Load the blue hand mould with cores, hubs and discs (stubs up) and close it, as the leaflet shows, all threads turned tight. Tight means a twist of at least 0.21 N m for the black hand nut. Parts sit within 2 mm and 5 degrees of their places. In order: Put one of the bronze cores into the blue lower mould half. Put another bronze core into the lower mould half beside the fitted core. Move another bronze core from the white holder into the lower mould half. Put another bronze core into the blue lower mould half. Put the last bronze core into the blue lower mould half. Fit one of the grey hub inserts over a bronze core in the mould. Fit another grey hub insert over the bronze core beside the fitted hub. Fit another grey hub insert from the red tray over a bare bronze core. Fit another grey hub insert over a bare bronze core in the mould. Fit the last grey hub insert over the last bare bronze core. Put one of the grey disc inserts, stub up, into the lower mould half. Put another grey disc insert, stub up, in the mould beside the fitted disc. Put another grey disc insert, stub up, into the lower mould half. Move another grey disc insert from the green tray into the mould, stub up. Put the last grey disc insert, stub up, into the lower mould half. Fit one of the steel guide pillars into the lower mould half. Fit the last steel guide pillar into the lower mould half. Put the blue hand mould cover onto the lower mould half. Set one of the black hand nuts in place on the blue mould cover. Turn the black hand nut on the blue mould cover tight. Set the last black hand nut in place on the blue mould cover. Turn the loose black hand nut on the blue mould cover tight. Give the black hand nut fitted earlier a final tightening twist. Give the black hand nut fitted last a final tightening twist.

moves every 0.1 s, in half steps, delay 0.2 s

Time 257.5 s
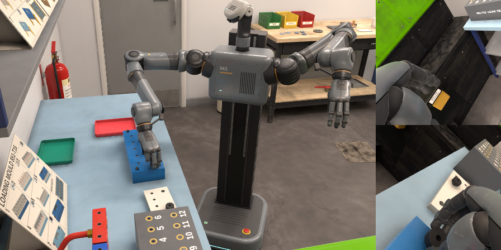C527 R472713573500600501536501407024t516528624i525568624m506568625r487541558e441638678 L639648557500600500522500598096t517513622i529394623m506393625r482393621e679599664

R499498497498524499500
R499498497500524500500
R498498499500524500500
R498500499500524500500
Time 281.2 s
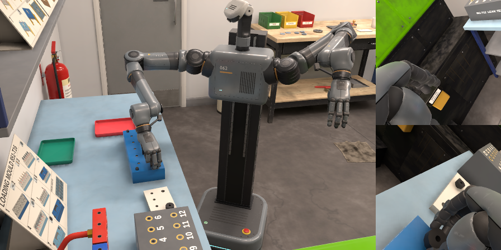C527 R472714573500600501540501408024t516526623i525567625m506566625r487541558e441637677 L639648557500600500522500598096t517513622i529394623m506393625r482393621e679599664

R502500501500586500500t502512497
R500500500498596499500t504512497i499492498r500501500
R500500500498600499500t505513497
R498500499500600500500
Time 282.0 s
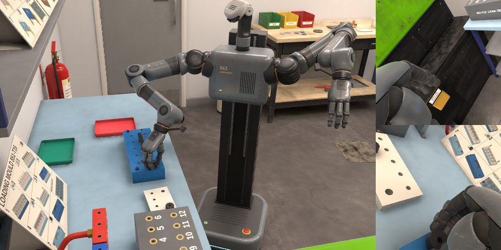C527 R472714572501600501442501418024t515525623i525565625m506566625r486543557e443651672 L639649556500600500521500598096t517513622i529394623m506393625r482393621e679599664

hold
Rt500511497m500495498
Rt500505499i500497499m500498499
Rt500499500i500501500m500501500
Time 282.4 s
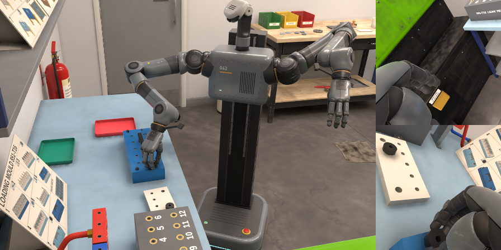C527 R472714572501600500449501414024t518526623i525566625m506566625r486543557e442650674 L639648556500600500522500598096t517513622i529394623m506393625r482393621e679599664

hold
Rt500498500i500502500m500502500
Rt500498500i500502500m500502500
Rt500496500i500504500m500504500
Rt500494500i501507500m500508500r500498504
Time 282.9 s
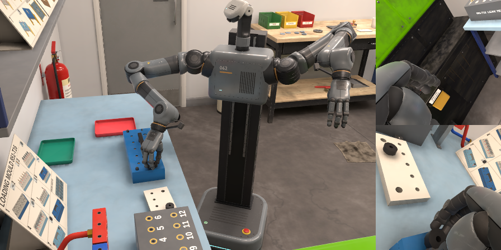C527 R472714572501600500449501414028t518524624i525569625m506568625r486543557e442650674 L639648557500600500522500598096t517513622i529394623m506393625r482393621e679599664

Rt499496500m500506500r500499505
Rr500499505
Ri500501500r500499506
hold
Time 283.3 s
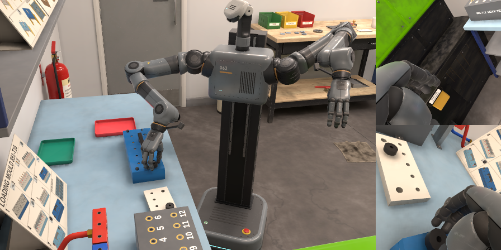C527 R473714572501600500450501414040t517519624i526575625m506575625r487542560e442650674 L639648557500600500521500598096t517513622i529394623m506393625r482393621e679599664

Rr500499504
hold
hold
hold
hold
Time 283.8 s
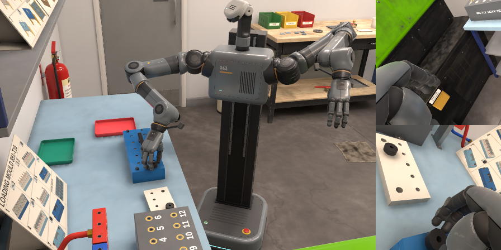C527 R473714572501600500450501414041t517519624i526576625m506575625r487540566e442650674 L639648557500600500522500598096t517513622i529394623m506393625r482393621e679599664

R500494500
R500486500
R500478500
R500472500
R501462492500498500500e498476493
R502456477500496500500
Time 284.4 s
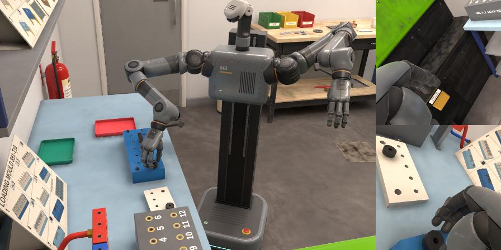C527 R472711572501600500450501414041t517519624i526576625m506575625r487540566e442649674 L639648557500600500522500598096t517513622i529394623m506393625r482393621e679599664

R503464448500488500500
R504478418500478500500
R505486399500474500500
R506488395500472500500
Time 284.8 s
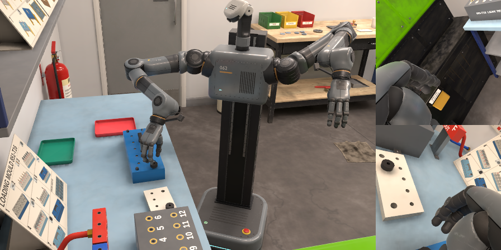C527 R473703567501600500454500411041t517519624i526576625m506575625r487540566e442646670 L639648557500600500522500598096t517513622i529394623m506393625r482393621e679599664

R506486395499472502500
R505486397497474501500
R513494404497470501500e541502426
R525508413497466501500e544500429
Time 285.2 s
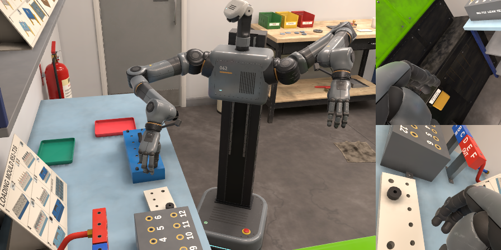C527 R474700544501600501473501404041t517519624i526576625m506575625r487540566e448649653 L639648556500600500522500598096t517513622i529394623m506393625r482393621e679599664

R535520432497464501500
R542532452499464502500
R548538465499464502500
R549542472498464499500
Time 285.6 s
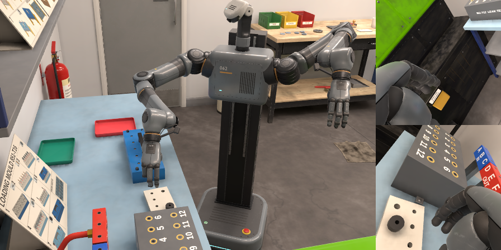C527 R479701525500600501498501400040t517519624i526576625m506575625r487540566e458650637 L639649557500600500521500598096t517513622i529394623m506393625r482393621e679599664

R542544480498470499500
R533544487497476501500
R521538491499486502500
R508532497
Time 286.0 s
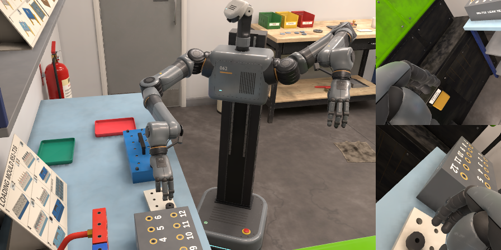C527 R489710519500600501524500403040t517519624i526576625m506575625r487540566e466654630 L639648557500600500521500598096t517513622i529394623m506393625r482393621e679599664

R503518499
R500508500
hold
hold
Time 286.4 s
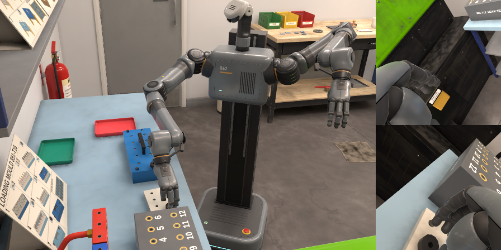C527 R492717517499600500530500405040t517519624i526576625m506575625r487540566e470657628 L639648557500600500522500598096t517513622i529394623m506393625r482393621e679599664

hold
hold
R499498502
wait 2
R497506501499500497500t500501500i500497500m500498500
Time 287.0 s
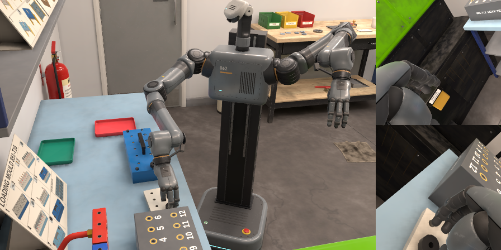C527 R492717517499600500530500405040t517519624i526576625m506575625r487540566e470657628 L639648557500600500522500598096t517513622i529394623m506393625r482393621e679599664

R496512500t500505500i499493500m500494500
R496518500
R500520500t500504500i499493499m500494499
R502520501t500504500i499493499m500494499
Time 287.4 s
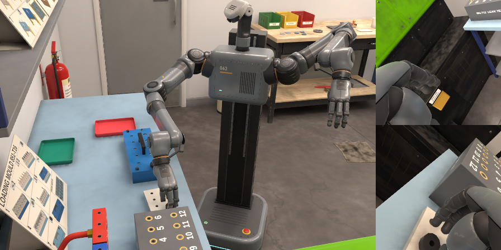C527 R492718518500600500530500405037t517520624i526573625m506573625r487540566e469657628 L639648557500600500522500598096t517513622i529394623m506393625r482393621e679599664

R500516500t500504500i499493500m500495500
Rt500499500i500501500m500498500
Rt500504499i500500499
R499494502t501508498i500498499m500498499r500500498
